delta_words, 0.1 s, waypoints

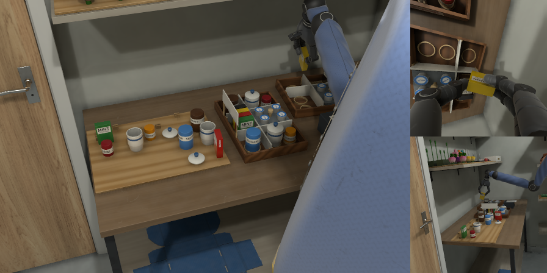R 380 835 1548, 6 91 40, -35 -36 87, 38, tips 0 -32 176, 15 20 175, -15 38 179. Base. Camera 1021, -1 63 78, 100 2 0

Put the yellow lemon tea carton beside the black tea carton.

R right 51 down 12 away 12 tipnear 4 ccw 2 tipright 3 close 14t500513496i500500500m500480496 B500500500
